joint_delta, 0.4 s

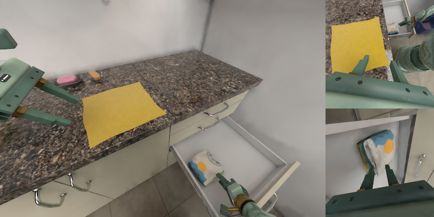R joints -22 48 -22 118 -24 -31 -30, 353 -289 105, 73 14 -67, 58 39 72, 32. L joints 86 77 -37 132 147 -101 6, 416 238 544, 20 -51 -83, -98 -16 -14, 60. Torso joints 169. Base. Head 0 46. Camera 228 0 743, 70 0 -72, 0 -100 0

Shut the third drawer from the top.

R450578544574593443527500 B500500500 E500500
